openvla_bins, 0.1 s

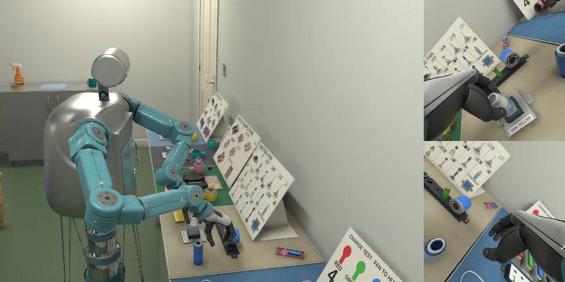R 24 342 1388, -2 94 33, 96 -7 26, 28, tips 16 25 124, 24 68 125, 6 68 125. L -69 313 1625, -2 94 34, -98 6 -21, 29, tips 15 -24 125, 24 -68 126, 7 -68 126. Base. Camera 920, 2 -94 -34

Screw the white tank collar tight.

128 128 128 128 128 128 75 128 128 128 128 128 128 128 128 128 128 128 127 128 154 137 30 130 115 122 127 134 126 128 134 125 128 128 128
